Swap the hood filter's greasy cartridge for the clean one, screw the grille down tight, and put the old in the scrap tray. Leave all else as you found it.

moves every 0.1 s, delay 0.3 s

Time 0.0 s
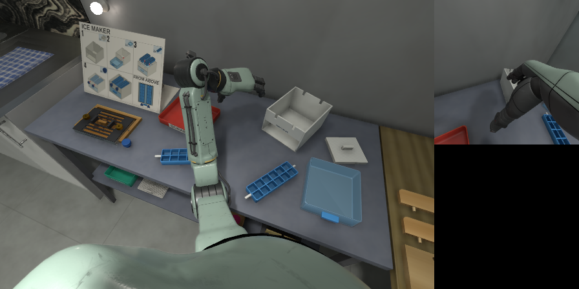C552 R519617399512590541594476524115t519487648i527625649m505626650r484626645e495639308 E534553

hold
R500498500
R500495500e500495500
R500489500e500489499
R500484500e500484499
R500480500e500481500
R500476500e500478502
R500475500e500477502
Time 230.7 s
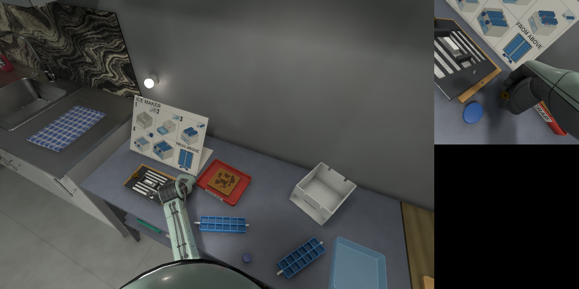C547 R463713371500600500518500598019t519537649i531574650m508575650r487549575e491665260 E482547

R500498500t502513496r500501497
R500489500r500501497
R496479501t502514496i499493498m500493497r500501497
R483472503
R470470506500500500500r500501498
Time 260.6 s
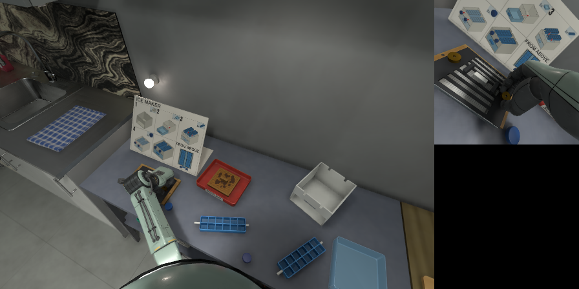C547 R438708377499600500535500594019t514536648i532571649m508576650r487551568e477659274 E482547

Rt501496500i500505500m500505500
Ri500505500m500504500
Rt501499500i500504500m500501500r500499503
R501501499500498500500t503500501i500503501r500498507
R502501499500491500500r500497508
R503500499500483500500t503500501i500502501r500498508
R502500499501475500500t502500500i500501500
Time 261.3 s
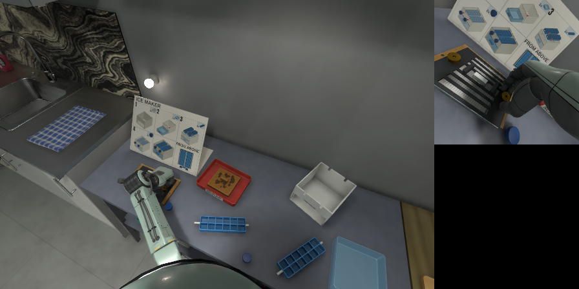C547 R438708377499600500535500594029t515532648i531578649m508581650r487551568e477659274 E482547

R501500499501471500500
R501500500500470500500
R500500500500470500500
R500500501501477500500r500500501
R500500501501489501500
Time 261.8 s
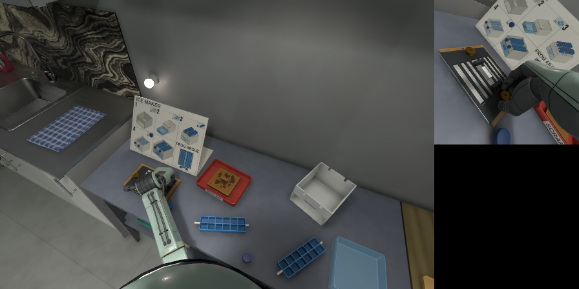C547 R439708376500600500500500600030t519532649i531580650m508581650r487548578e483662270 E482547

R499500500500497501500i500501500
hold
Rt500503500i500497500m501497500
Rt500505500i500496500m501495500
Rt500505500m500495500
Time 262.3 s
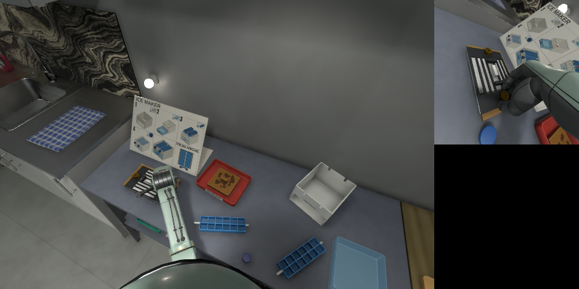C547 R439708376499600501467499594029t519532649i531579650m508581650r487548579e486662270 E482547

Rt500505500i500496500m500495500
Rt500499500i500501500m500495500
Rt500501500i500499500m500499500
Rt501511497i499496499m499496498r500500499
Rt502520494i499491497m499493496r500500496
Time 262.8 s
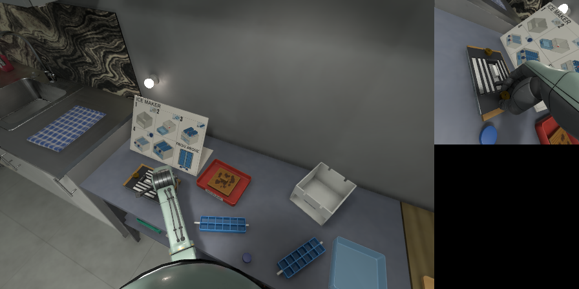C547 R439708376499600501467499594021t519536649i531576650m508575650r487548579e486662270 E482547

R500500500500506500500t502518495i499493498
R500500500500517500500t502519494i499491497m500492496r500500496
R500500500500526500500m500492497r500500497
R500500500500529500500i499492498r500500497
R501500501500527500500t506520494i498492498m499489496r500501497
R501500501500516499500t508523492i498491497m499487494r500501497
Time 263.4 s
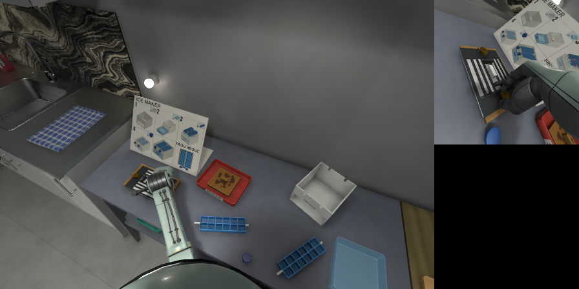C547 R439708376499600501484499599018t517538648i531574649m508575650r487548575e485662269 E482547

Rt509525491i498489496r500501497
R500499500500501500500m500489495r500501497
Rt510525491
Rr500501498
R500499501499502500500t510526491i497488496m499488495r500502499
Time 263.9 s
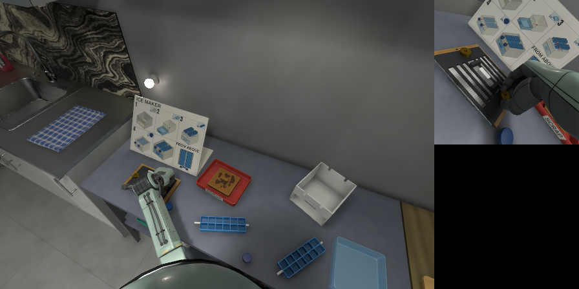C547 R439708376500600501515499599016t515539648i532573649m508573649r487549570e481661271 E482547

R500500501499511500500t509528490r500502499
R500500501500518500500m499487494
R501500500500516500500
R501499500500511499500
R502499501500506499500
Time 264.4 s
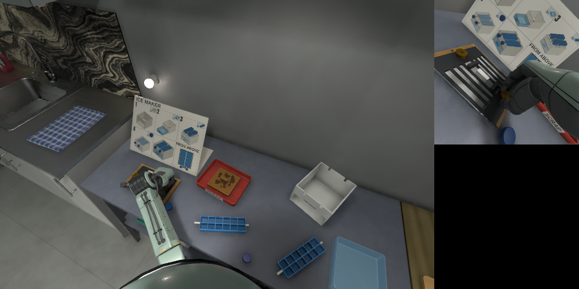C547 R439708376499600500525500597015t517539648i532573649m507574649r487552568e480661272 E482547

hold
Rt511528489i497488495
hold
Rt508520493i497492497m500491496
R502499500t502506499i499498500m500497499
Rt500499500i500501500m500501500
hold
Rt501500500i500501500m500501500
Rt501500500m500501500
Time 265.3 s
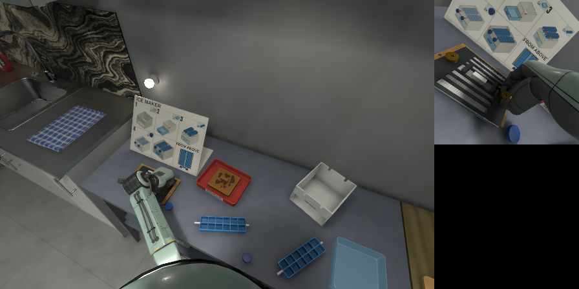C547 R439708376500600501538500593016t516539648i532573649m507574649r487552568e477659274 E482547

Rt500498500i500503500m500504500
Rt501496500i499505500m500505500r500498504
Rt502495500i499506500m501504500r500499506
Rt503497500i499504500r500499506
R500501500500498500500i499501500r500499506
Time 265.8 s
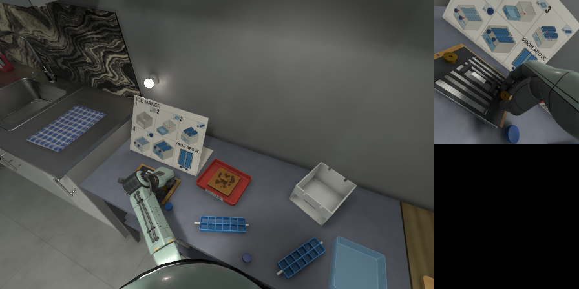C547 R439708376500600501538499592023t516535648i532576649m507577649r487552568e477659274 E482547

R500501500500492500500m500501500r500498505
R500500500500484500500r500498505
R501500500500476500500
R501500500500471501500
R500500500500470501500
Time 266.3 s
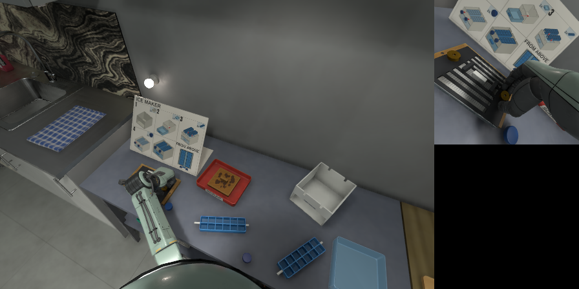C547 R439708376500600500530500595030t519531648i531581650m508580649r487549577e478660273 E482547

R500500500500471500500
R500500500500473500500
R500500500501483501500
Rt500504500m500499500
R500500500500499500500t501510498i500497499m500496499r500501497
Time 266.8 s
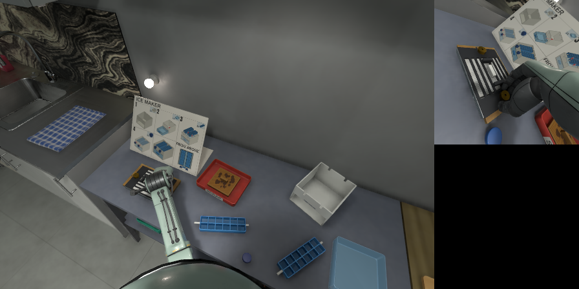C547 R439708376500600500476500597031t519531648i530581650m508581649r487548579e484662270 E482547

Rt501516496i500494499m500493498r500500496
Rt502520494i499490498m500490497
Rt503524492i499488497m500489496r500500497
Rt503527490i498486496m499489496r500500497
R499500501500502500500t504531487i498484495m499488495r500500497
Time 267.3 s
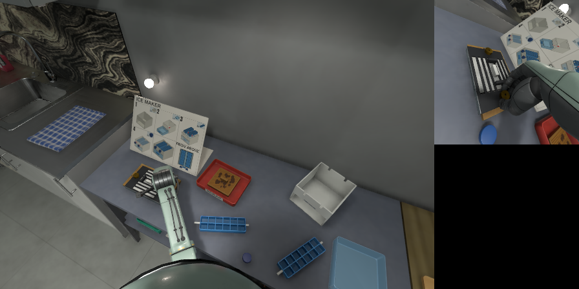C547 R440708376500600501466499594020t520538647i530577649m508576648r487549576e486662270 E482547

R499500500500511500500t505534485i497483494m499487494r500501497
R499500500500522500500r500501497
R499500501500529500500t507536484i497480493m500484493r500501497
R500500501500531500500r500501497
R501500501500527500500
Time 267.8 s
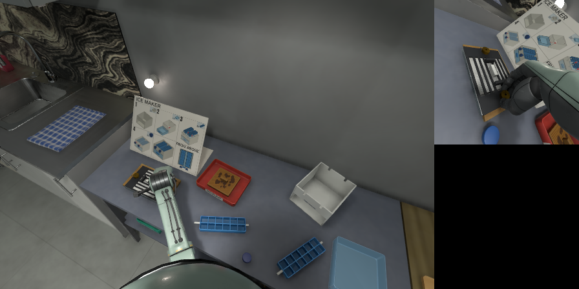C547 R439708376500600500478499597016t518540647i530576649m508574648r487549572e485662270 E482547

R501500500500521500500t514537484i498484494m498482492r500501498
R501500500499513499500
R501500501499506499500t517536484i497483494r500501499
hold
Rt518536484m499486494
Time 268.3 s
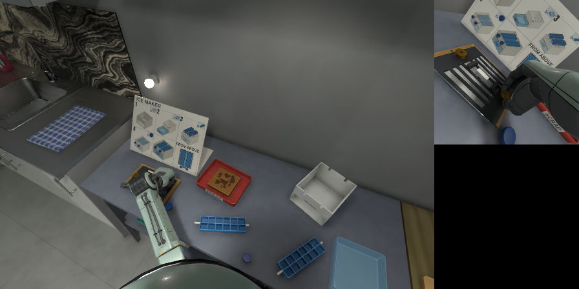C547 R439708376499600501522499598014t511541646i531574649m509574648r487551568e480661271 E482547

R500500501500500500500t517535485m500487494
Rt509518495i498492498m500494498
R500499501t499500500i500499500m501501500
Rt499500500i500501500m500501500
Rt500500499
Rt501500499m500501499
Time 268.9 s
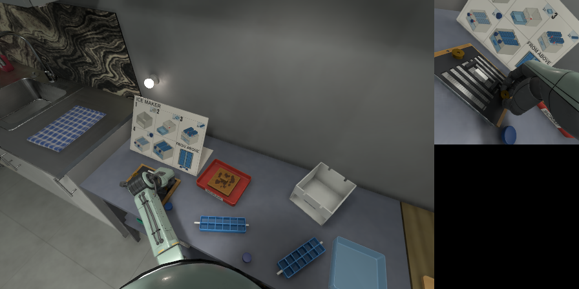C547 R439708376500600501526499596013t512541647i532574649m507571648r487552567e479660272 E482547

Ri500501500m500502500
Rt502495500i500506500m500507500r500499501
Rt506490501i499510500m500510501r500498506
Rt508489502m500508502
Rt506494502i499504501r500499506
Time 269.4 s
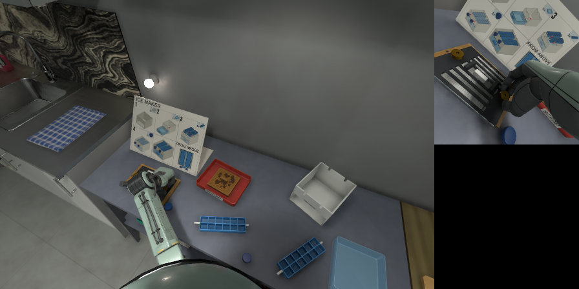C547 R439708376500600500527500596019t511537646i533576649m508574648r487551567e479660272 E482547

Rt503499501i499499501m501501501r500499507
Rr500499506
hold
Rr500500502
hold
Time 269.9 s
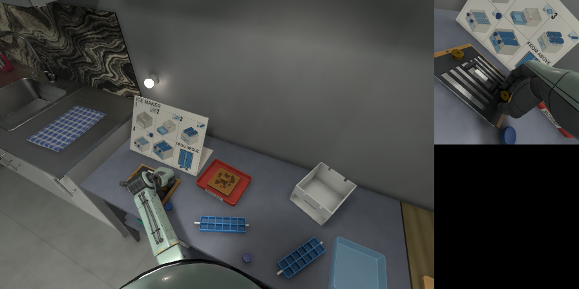C547 R439708376500600500527500596038t519528649i531584650m508583650r487549577e479660272 E482547

hold
hold
R499500501
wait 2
R500499500
R500491500
R501481499
R502473495504498501500
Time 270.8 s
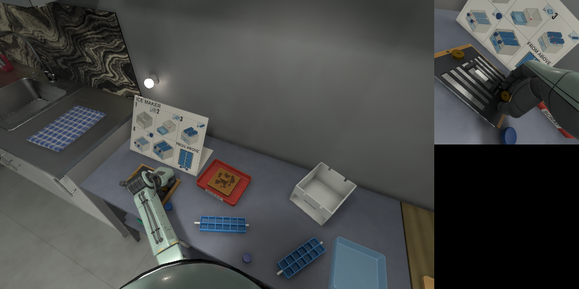C547 R439708377500600500527500596036t519528649i531583650m508583650r487549580e479660272 E482547

R505468490507495502500t500499500i500502500m500502500
R507465484510493504500t500495500i500506500m500506500
R508464481512492504500t500493500i500507500m500507500
R507471483510493503500
R505479489508494503500
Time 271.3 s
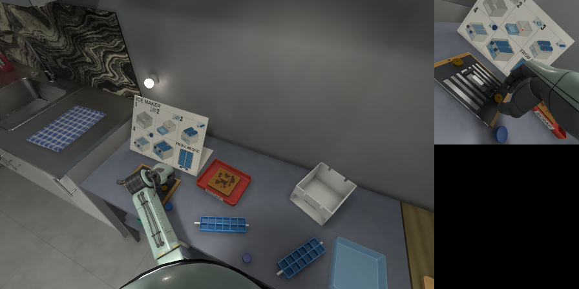C547 R440697374498600506523495597037t519528649i531584650m509584650r487549580e481662268 E482547

R503487494505496502500
R502493496503498501500
R501495497
R501497498501499500500
hold
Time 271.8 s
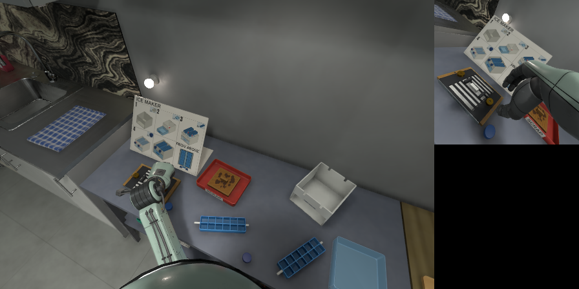C547 R443682368490597522513479597050t519521648i531591650m509591650r487549580e489665256 E482547

hold
R500500500
hold
hold
hold
